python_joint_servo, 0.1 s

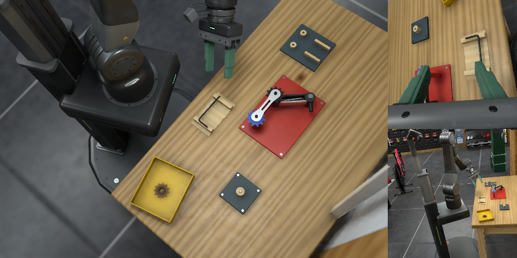R joints -46 18 125 -37 71 13, 328 22 158, 12 -69 -71, -80 36 -48, 60. Torso joints 459. Camera 494 -456 1109, -18 31 -94, 96 28 -9
arm.servo_j([-0.805, 0.318, 2.185, -0.642, 1.237, 0.223])
arm.gripper.move(0.060)
torso.move(0.459)

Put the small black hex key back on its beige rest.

finish()
